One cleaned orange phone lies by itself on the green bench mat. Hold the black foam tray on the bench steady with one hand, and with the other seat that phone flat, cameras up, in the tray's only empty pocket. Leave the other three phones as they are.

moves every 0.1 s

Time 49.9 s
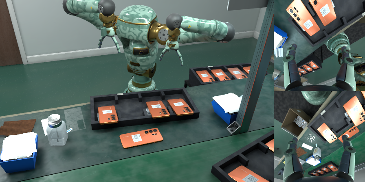C533 R472613502500600500588500452083t500451596i500549597e429580547 L538626500500600500412500548083t500550596i500451597e595601519

R500501501t500501500i500499500 L500501501
R497507500500499500500t500509500i500488500 L497504496500501500500
R493516499500498500500t500512500 L493510488499502500500
R489523497500494500500t500511500i500489500 L489515481499504501500
R487527496500490500500t500508499i500490499 L486518476498508501500
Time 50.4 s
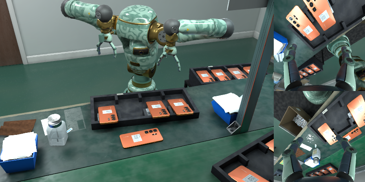C533 R469620501500600500591500458063t500463597i500537597e426584546 L535630493499600500414500552083t500550596i500451597e593596518

R486528496500488500500t500507500i500489500 L484519472497511502500
R486528496499487500500t500506500i500489500 L483520469497513502500
R486527496499487500500t500506500i500494500e491514500 L483521467496515503500
R486527496500487500500t500506500i500495500e492512501 L482522466496516503500
R486527495500487500500t500507500i500496500 L481522465497516503500
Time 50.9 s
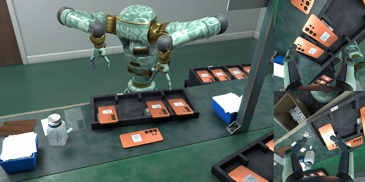C533 R461635498500600500598500481043t500472597i500525597e421592546 L525641475495600495431500573083t500550596i500451597e583589509

R486528495500487500500t500498500i500498500 L480523464497516504500
R487528496500487500500t500510498i500479494 L480524463497517504500
R487528496500487500500t500502500i500498500 L480524463497517504500
R487528496500487500500t500515497i500482495 L480525464497517504500
R488528496500487500500t500499501i500509502 L481527465497517504500
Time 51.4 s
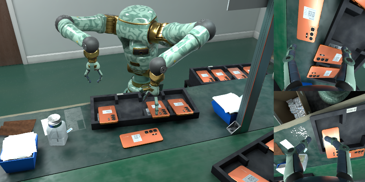C533 R454650495500600500600500506019t500482595i500512595e417602545 L514655454485599493457500591083t500550596i500451597e568590496

R489528497500489500500 L482528467498515504500
R491528498500491500500i500511502 L484527470499511504500
R493525498499494500500 L488525477499507502500
R495520499499497500500e499507500 L491523484499503501500
R497513500 L494516491
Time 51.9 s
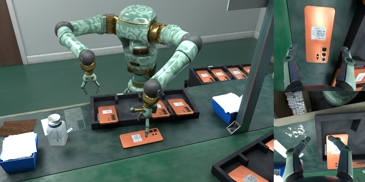C533 R450662493500600500598500518034t500477597i500522597e415609545 L507668441480598494471500596083t500550596i500451597e555601488

L498507497
R500502501
hold
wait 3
R500501502
L500500502
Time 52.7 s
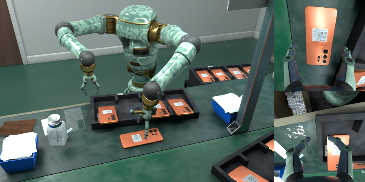C533 R450663493500600500598500518034t500477597i500522597e415610545 L507669440480598494471500596083t500550596i500451597e554602487

hold
hold
R500502501 L501502501
R500510501 L500510501
R499518501t500502500i500499500 L500518502t500498500i500502500
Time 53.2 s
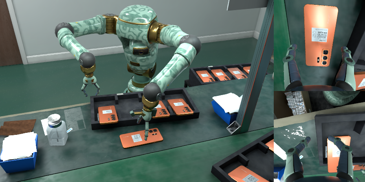C533 R450665493500600500598500518034t500477597i500522597e415611545 L507670440480598494471500596083t500550596i500451597e553603487

R499520501t500506499i500493499 L500520502t500495502i500508503
R500519501t500505500i500495500 L500519502t500497500i500505500
R500515501t500506500i500495500 L500516501t500489500i500511500
R500512501t500505500i500496500 L500511501
R500507501t500505500i500496500 L500507501t500493500i500501500
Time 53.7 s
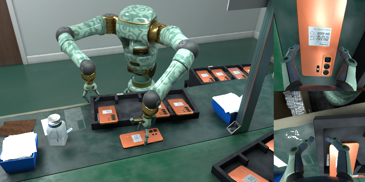C533 R450674493500600500598500518020t500485597i500516596e416615544 L507679441480598494471500596074t500541596i500457596e552607486

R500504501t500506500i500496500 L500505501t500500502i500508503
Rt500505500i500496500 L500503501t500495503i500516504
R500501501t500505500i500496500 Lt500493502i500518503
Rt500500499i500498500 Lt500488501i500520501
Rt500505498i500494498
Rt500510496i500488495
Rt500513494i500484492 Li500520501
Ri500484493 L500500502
